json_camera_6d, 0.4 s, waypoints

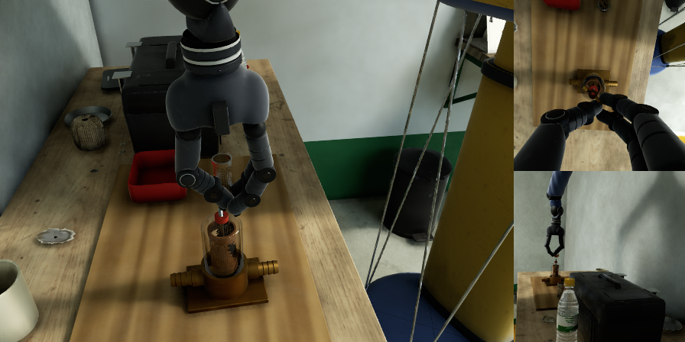R -35 31 541, 5 80 60, 99 -14 10, 0, tips 0 -6 175, 15 9 178, -15 5 176. Camera 531, -1 -83 -56
{"arm": {"position": [-0.035, 0.031, 0.541], "rotation": [-0.159, -0.590, 0.792, 0.986, -0.138, 0.095], "gripper": 0.000, "thumb": [0.000, -0.006, 0.175], "index": [0.015, 0.009, 0.178], "middle": [-0.015, 0.005, 0.176]}}

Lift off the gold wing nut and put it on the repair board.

{"arm": {"position": [-0.019, 0.000, 0.595], "rotation": [-0.159, -0.590, 0.791, 0.986, -0.139, 0.095], "gripper": 0.000, "thumb": [0.000, 0.005, 0.169], "index": [0.015, -0.001, 0.173], "middle": [-0.015, -0.001, 0.173]}}
